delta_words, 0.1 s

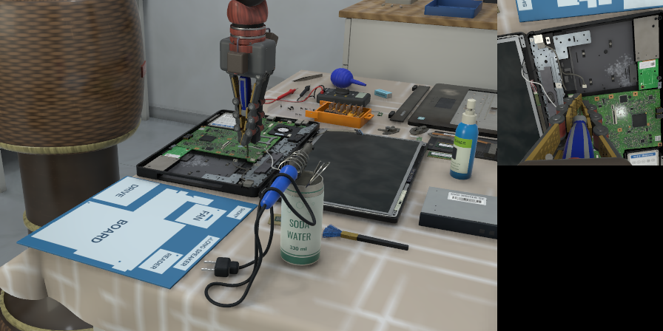R 0 396 1095, 0 100 0, -88 0 48, 11. Base. Camera 457, 0 39 92, 100 -1 0

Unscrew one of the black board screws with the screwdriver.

R down 1 tipaway 0 close 9 B500500500
